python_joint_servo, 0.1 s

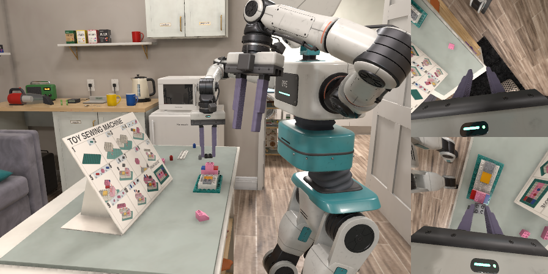R joints 104 45 -107 120 -85 80 -14, 382 -174 930, 0 -1 -100, 100 -6 0, 31. L joints 134 65 -97 121 -69 110 -81, 353 313 1141, 15 13 -98, -68 73 0, 41. Torso joints 367. Base. Camera 541 1061 1303, -12 -96 -24, -99 12 -2
right.servo_j([1.821, 0.791, -1.869, 2.096, -1.477, 1.390, -0.241])
right.gripper.move(0.031)
left.servo_j([2.336, 1.136, -1.701, 2.108, -1.199, 1.915, -1.414])
left.gripper.move(0.041)
torso.move(0.367)
base.move(0.000, 0.000, 0.000)

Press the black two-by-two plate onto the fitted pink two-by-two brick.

right.servo_j([1.824, 0.724, -1.857, 2.085, -1.460, 1.378, -0.049])
right.gripper.move(0.001)
left.servo_j([2.337, 1.134, -1.700, 2.107, -1.197, 1.915, -1.414])
